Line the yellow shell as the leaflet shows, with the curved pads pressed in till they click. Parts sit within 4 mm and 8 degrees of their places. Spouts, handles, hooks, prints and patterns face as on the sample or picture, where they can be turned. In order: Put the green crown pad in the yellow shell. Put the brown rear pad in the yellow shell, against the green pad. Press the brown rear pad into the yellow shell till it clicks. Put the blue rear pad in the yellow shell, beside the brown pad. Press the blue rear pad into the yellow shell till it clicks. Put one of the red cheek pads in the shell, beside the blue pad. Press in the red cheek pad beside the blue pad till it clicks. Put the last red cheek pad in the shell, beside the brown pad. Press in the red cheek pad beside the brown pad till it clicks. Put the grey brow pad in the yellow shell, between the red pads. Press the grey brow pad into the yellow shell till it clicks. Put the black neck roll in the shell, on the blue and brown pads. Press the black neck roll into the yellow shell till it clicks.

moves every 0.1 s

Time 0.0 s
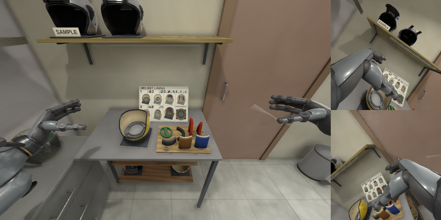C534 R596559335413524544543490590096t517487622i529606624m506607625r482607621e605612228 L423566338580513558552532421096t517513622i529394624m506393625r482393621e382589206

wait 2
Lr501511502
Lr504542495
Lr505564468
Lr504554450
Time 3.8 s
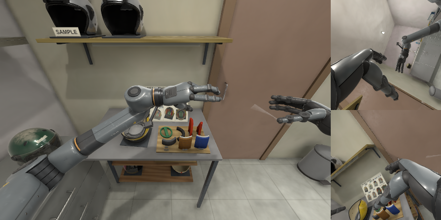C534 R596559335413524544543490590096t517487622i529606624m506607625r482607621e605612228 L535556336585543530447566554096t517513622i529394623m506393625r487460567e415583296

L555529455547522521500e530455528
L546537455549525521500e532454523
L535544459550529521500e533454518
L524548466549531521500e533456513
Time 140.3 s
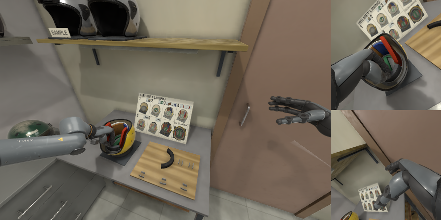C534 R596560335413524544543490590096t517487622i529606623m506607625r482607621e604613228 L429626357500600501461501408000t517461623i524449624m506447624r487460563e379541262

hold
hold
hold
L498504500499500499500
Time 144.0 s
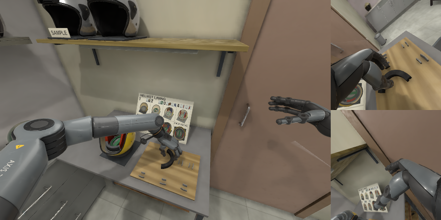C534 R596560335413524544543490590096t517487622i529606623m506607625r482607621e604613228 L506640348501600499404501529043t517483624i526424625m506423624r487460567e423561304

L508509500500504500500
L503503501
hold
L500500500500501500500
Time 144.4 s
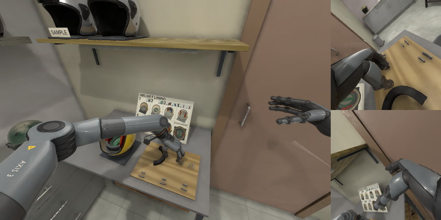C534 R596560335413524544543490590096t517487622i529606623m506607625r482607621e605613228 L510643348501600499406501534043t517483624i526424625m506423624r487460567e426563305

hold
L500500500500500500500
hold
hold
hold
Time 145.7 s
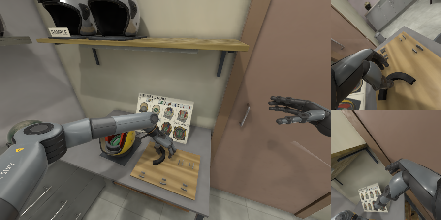C534 R596560335413524544543490590096t517487622i529606623m506607625r482607621e605613228 L499643353501600499404501529043t517483624i526424625m506423624r487460567e420564303

hold
L499500500
hold
hold
L500502500t500496500i500503500m500502500
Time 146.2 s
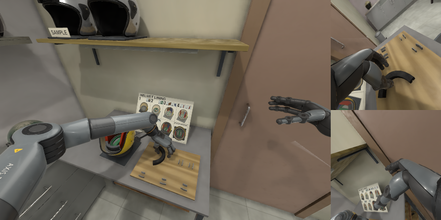C534 R596560335413524544543490590096t517487622i529606623m506607625r482607621e604613228 L498643354501600500404501528043t517483624i526424625m506423624r487460567e419563303

L500505500499500500500t500494500i500505500m500505500e505500502
L500508500
L500510501500501499500t500495500i500505500m500504500
L500510500t500495500i500505500m500504500
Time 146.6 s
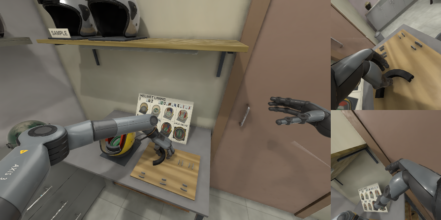C534 R596560335413524544543490590096t517487622i529606623m506607625r482607621e604613228 L498647354502600499404502529032t517477624i526430625m506428624r487460567e421565304

L500506500500500500500i500505500m500504500
L499503500t500495500i500505500m500504500
Lt500495500i500505500m500504500
L500500500i500505500m500504500
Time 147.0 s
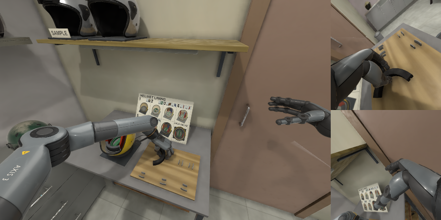C534 R596560335413524544543490590096t517487622i529606623m506607625r482607621e604613228 L498649354501600499404502529022t517472624i525435625m506433624r487460567e421567303

Lt500495500i500505500m500504500
Lt500495500i500505500m500504500
Lt500499500i500501500m500504501
Lm500504500
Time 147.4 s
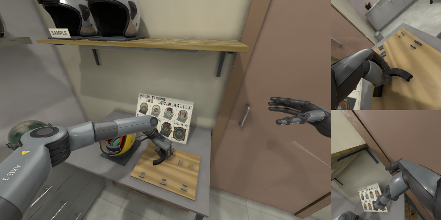C534 R596560335413524544543490590096t517487622i529606623m506607625r482607621e604613228 L498649354501600499404502529016t516470624i525438625m506437625r487460567e421567303

Lt501496499i500503499m500500499
Lt501486496i499507498m500503498r500500498
L500498500t502478493i499511497m500506497r500500497
L500495501t503474490i499514495m500510495
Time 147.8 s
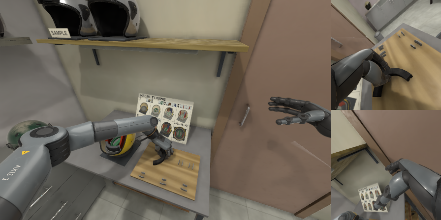C534 R596560335413524544543490590096t517487622i529606623m506607625r482607621e604613228 L498648354501600499404502529013t516468624i525438625m506438624r487460565e421567303

L498489502t503476491r500500497
L496484504500498500500i499515495m500511496r500500497
L492479507500495501500m500510496
L488475510501492501500r500500497
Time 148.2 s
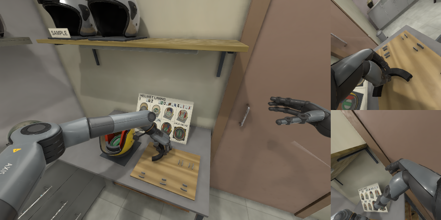C534 R596560335413524544543490590096t517487622i529606623m506607625r482607621e604613228 L496641356500600499403501524012t516467623i525439625m506438624r487460562e419563303

L486473512501491501500e487480496
L485474512501490501500e488480496
L487479511501491501500r500499497e490485496
L491485507500494500500e494490498
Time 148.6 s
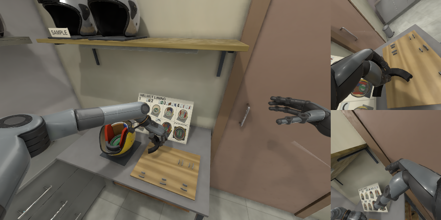C534 R596560335413524544543490590096t517487622i529606623m506607625r482607621e604613228 L490631361499600501401499511012t516467623i525439625m506438624r487459559e414555301

L495492504e498495500
Le500498500
Lt504476492r500499499
hold
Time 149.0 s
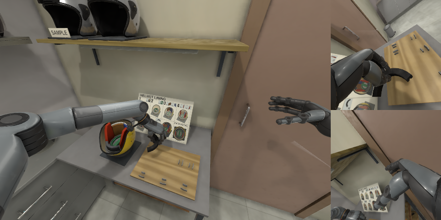C534 R596560335413524544543490590096t517487622i529606623m506607625r482607621e604613228 L489629362500600500400500509013t516467624i525439625m506438624r487458557e413554301

hold
hold
hold
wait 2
L497496503501498501500
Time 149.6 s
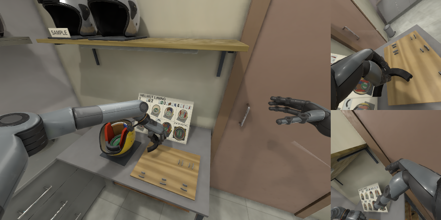C534 R596560335413524544543490590096t517487622i529606623m506607625r482607621e604613228 L489629362499600500400499509012t516467624i525439625m506438624r486458557e413554301

L493490506501497501500
L488482510500494501500
L483476514500491501500
L479471518501488501500
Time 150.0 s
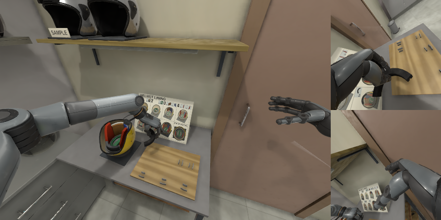C534 R596560335413524544543490590096t517487622i529606623m506607625r482607621e604613228 L483621367497600501400497498012t516467624i525439625m506438624r486458557e411550300

L476468520501485501500
L474468521500484501500
L472470522500482501500e495482495
L470476521499479501500t505476491r500499500
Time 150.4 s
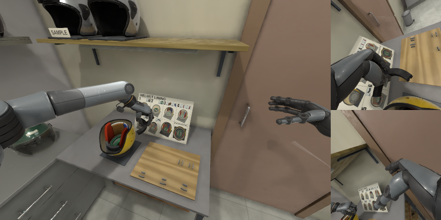C534 R596560335413524544543490590096t517487622i529606623m506607625r482607621e604613228 L471607377495600501404496472012t516467624i525439625m506438624r486458557e408543297

L469481519499477500500
L468487517499475499500
L467491516499474499500
L467496514499473499500e491488490
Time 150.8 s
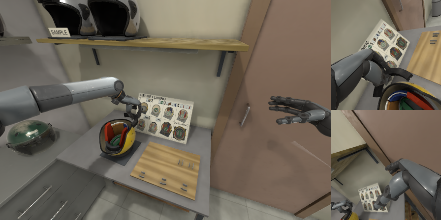C534 R596560335413524544543490590096t517487622i529606623m506607625r482607621e605613228 L457602384497600497422496438012t517467624i525439625m506438624r486457557e403538293

L468498513500473498500e492487490
L469501510500474498500e492490490
L471504506500477498500e492492490
L476506502501481499500
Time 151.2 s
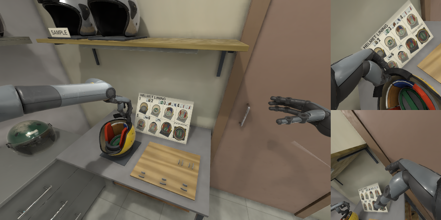C534 R596560335413524544543490590096t517487622i529606623m506607625r482607621e604613228 L444603388501600496450497414012t517467624i525439625m506438624r486457557e400534289

L482509498501485499500
L490509496501489499500
L496508496501493500500
L499506498
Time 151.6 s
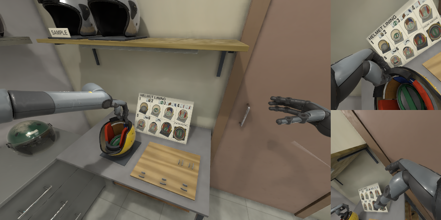C534 R596560335413524544543490590096t517487622i529606623m506607625r482607621e604613228 L441607387502600498463499407012t517467624i525439625m506438624r486457557e398532286

L500505499500499500500
L500504500
L500504500
L500503500
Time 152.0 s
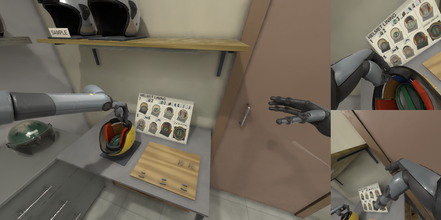C534 R596560335413524544543490590096t517487622i529606623m506607625r482607621e604613228 L441609387502600498463499407012t517467624i525439625m506438624r486457557e398532286

hold
hold
hold
L500501498500501500500
L500502497500502500500
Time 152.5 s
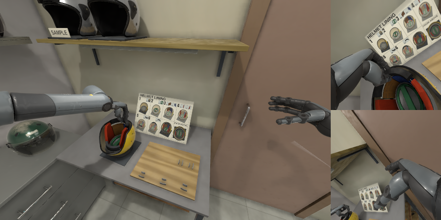C534 R596560335413524544543490590096t517487622i529606623m506607625r482607621e604613228 L441610386502600498462499407012t517467624i525439625m506438624r486457557e397532286

L499503497500502499500
L499503498500502499500
L500503499
L500502500
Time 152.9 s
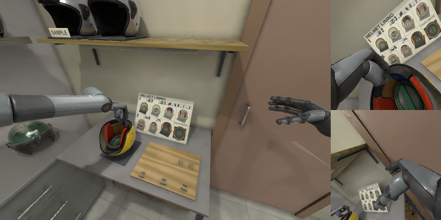C534 R596560335413524544543490590096t517487622i529606623m506607625r482607621e604613228 L440611386503600498460499408012t517467624i525439625m506438624r486457557e397533286

L501503500
L500503500
L500504500
L500503500
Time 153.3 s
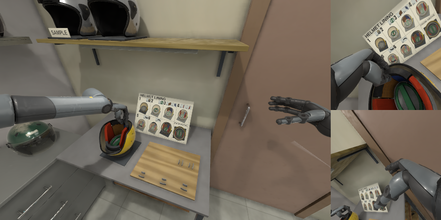C534 R596560335413524544543490590096t517487622i529606623m506607625r482607621e604613228 L441612386503600498460499408012t517467624i525439625m506438624r486457557e397534286

L500502499
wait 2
Lt502482494i499512496m500507497
Lt501494498i500504499m500502499
Lt500501500i500499500m500499500
Lt500501500i500499500m500499500
Lt500502500i500498500m500498500
Lt500502500i500498500m500498500
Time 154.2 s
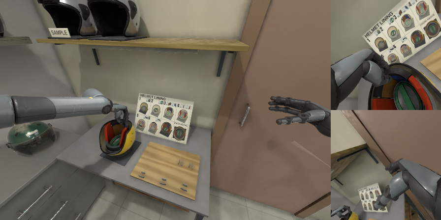C534 R596560335413524544543490590096t517487622i529606623m506607625r482607621e604613228 L441613386503600498460499408016t516469624i525437625m506437624r486457557e397534286

Lt500506500i501494500m500494500r500501501
Lt500504500i500495499r500501505
Li500497499m500497500
Li500500499r500501505
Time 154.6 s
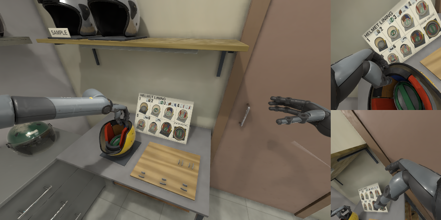C534 R596560335413524544543490590096t517487622i529606623m506607625r482607621e604613228 L441613385503600498460499408026t516474624i525432625m506432624r487458560e397534286

Li500501500m500500501r500501505
L500497501t501500500
L500494501501500500500r500501504
L500492501503500500500m500501500
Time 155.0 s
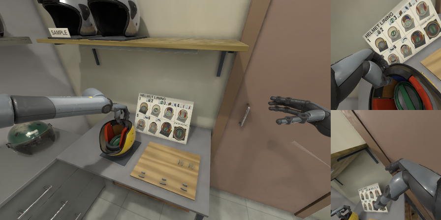C534 R596560335413524544543490590096t517487622i529606623m506607625r482607621e604613228 L441612386503600498460500408025t517474624i525432625m506432625r487459565e397534286

L500492500504500500500e498493495
L500494501506499500500
L501496501507499499500
L501498500505500499500
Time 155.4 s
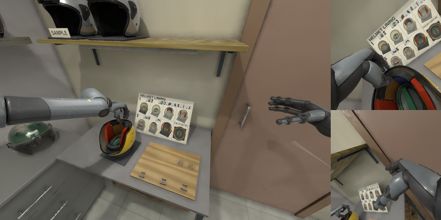C534 R596560335413524544543490590096t517487622i529606623m506607625r482607621e604613228 L441609386503600507461508408025t517474624i525432625m506433625r487460567e395532284

hold
hold
hold
Lt500494500i500505500m500505500
L499500499
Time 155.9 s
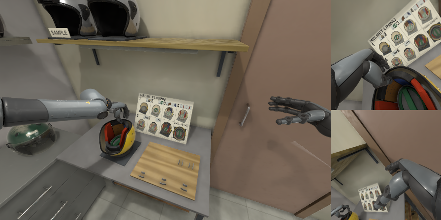C534 R596560335413524544543490590096t517487622i529606623m506607625r482607621e604613228 L441609386504600509461509409024t517473624i525433625m506434625r487460567e395532283

Lt500494500i500505500m500505500
Lt500494500i499505500m500505500
L500501500t500495500i500505500m500505500
L501503500t500494500i499506500m500505500
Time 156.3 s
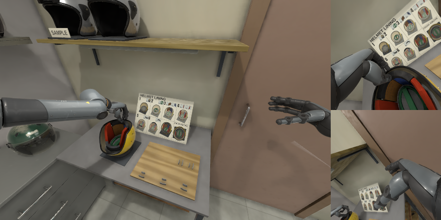C534 R596560335413524544543490590096t517487622i529606623m506607625r482607621e604613228 L441609386504600509461509409009t517466624i525440625m506440625r487460567e395532283

L501505500t500494500i499506500m500506500
L500507500t500493500i499506500m500505500
L500509501t500493499i499506500m500506500
L500511502t501490497i500504498m500504498r500500499
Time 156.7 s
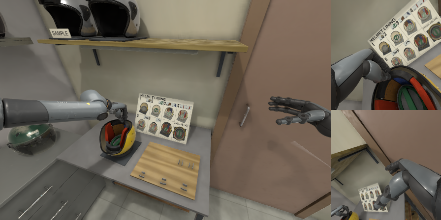C534 R596560335413524544543490590096t517487622i529606623m506607625r482607621e604613229 L441609387504599509461510409001t516463625i524446625m506445626r487460567e395533284

L500514502i500503498r500500498
L499516501
L499518501r500500498
L499520502
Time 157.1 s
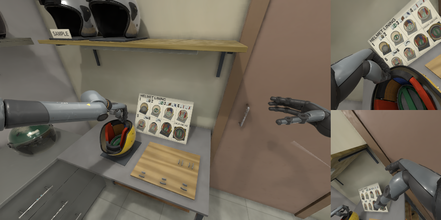C534 R596560335413523544543490590096t517487622i529606623m506607625r482607621e604613229 L441610387504599510461511409000t516462624i524448624m506444625r487460565e394533285

L499523502
L500524502
L500526502
L499529502
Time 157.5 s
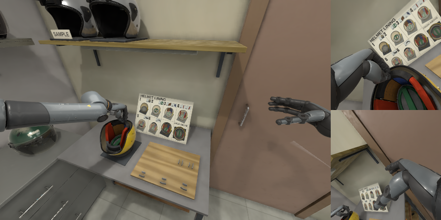C534 R596560336413523544543490590096t517487622i529606623m506607625r482607621e604613230 L441610388504599511461512409000t516462624i524448624m506444625r487460564e394534286

L499505505499500500500
hold
L500505506
hold
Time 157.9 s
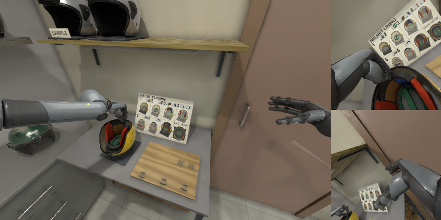C534 R596560335413524544543490590096t517487622i529606623m506607625r482607621e604613229 L441609387503599510461511409000t516463624i524449623m506448623r487460564e394533284

R499501502 L500507503
hold
L499507503
L499506504
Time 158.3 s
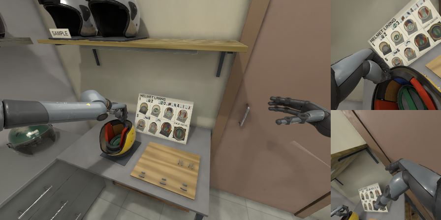C534 R595560335413524544543490590096t517487622i529606623m506607625r482607621e604613229 L441609387503599510461511409000t516463624i524449623m506449623r487460564e394533284

R500501503 L500506504499500500500
L500504504
L500502505
L500502504
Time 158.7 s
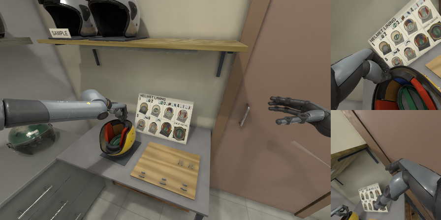C534 R595560335413524544543490590096t517487622i529606623m506607625r482607621e604613229 L441609387503600509461510409000t517463624i524449623m506449623r487460564e395533284

hold
L500502503500500499500
hold
L500502503500500500500
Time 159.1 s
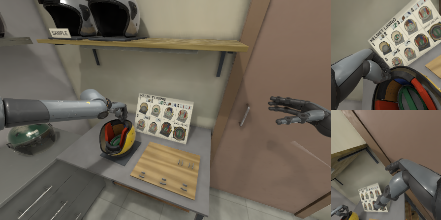C534 R595560335413524544543490590096t517487622i529606623m506607625r482607621e604613229 L441609387504600508461509408000t517463625i524449623m506449623r487460564e395533284

hold
hold
L500500503t500501500i501490503m500490503
L500498503t499525502i503468504m500474504r500500502
L500494502t500542500i504453502m500454502r500500503
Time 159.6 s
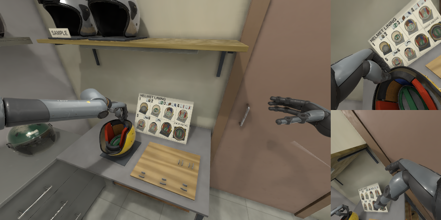C534 R595560335413524544543490590096t517487622i529606623m506607625r482607621e604613228 L441609387504600509461509408011t517467625i525439626m506439626r487460564e395533284

L500489499501500500500t500542498m500463500
L500481493503499500500i502477497m500476498
L499476487505498501500m500489498e490488482
L499473480508497502500
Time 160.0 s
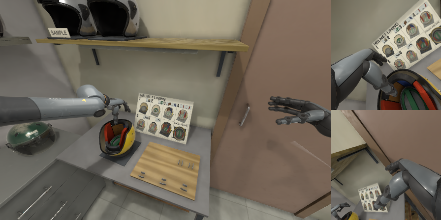C534 R595560335413524544543490590096t517487622i529606623m506607625r482607621e604613228 L440601385503599513462513408090t517507624i528400625m506401626r487460567e392530279

L500471474510496502500t500501500m500497499
L502470470511497502500
L503470469512499503500
R500500500 L504475470512501502500
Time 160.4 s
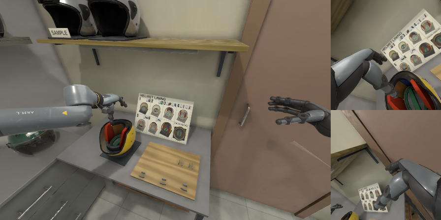C534 R595560335413524544543490590096t517487622i529606623m506607625r482607621e604613228 L441588373498596530465527410094t517508623i529398625m506398625r487460567e383530264

L503481473511503501500
L501487480507504501500
L500493487504504501500
L501497495502503500500
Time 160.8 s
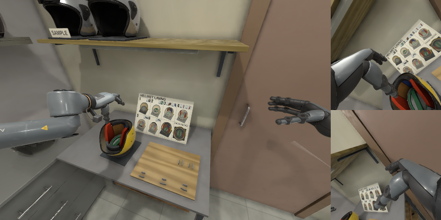C534 R595560335413524544543490590096t517487622i529606623m506607625r482607621e604613228 L442581365499591541461538416093t517508623i529398625m506398625r487460567e379532253

R501500500
hold
L500500500
R499500500 L499500499
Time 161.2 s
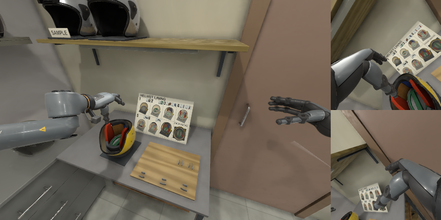C534 R596560335413524544543490590096t517487622i529606623m506607625r482607621e604613228 L442581364500591542460538417093t517508623i529398625m506398625r487460567e378532253

hold
hold
hold
hold
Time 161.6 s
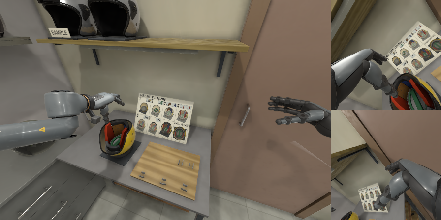C534 R595560335413524544543490590096t517487622i529606623m506607625r482607621e604613228 L442581364500591542460538417093t517508623i529398625m506398625r487460567e378532252

hold
hold
hold
hold
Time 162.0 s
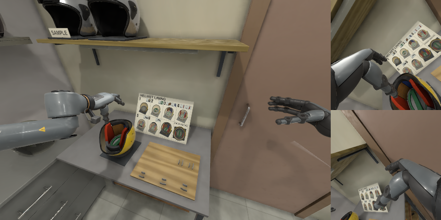C534 R595560335413524544543490590096t517487622i529606623m506607625r482607621e604613228 L442581364500591542460538417093t517508623i529398625m506398625r487460567e378532253

done
